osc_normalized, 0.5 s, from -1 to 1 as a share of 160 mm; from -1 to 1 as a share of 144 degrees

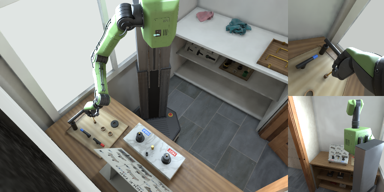R 255 -465 106, 1 -4 -100, -47 -88 3, 6, tips 15 37 124, 24 59 125, 5 57 125, -10 40 61. Camera 972 -188 1160, -61 6 -79, 14 99 -3

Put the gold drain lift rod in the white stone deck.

[0.087, 0.090, 0.285, 0.001, 0.010, 0.072, 1.00, 0.000, 0.000, 0.000, 0.000, 0.000, 0.000, 0.000, 0.000, 0.000, 0.000, 0.007, -0.021]
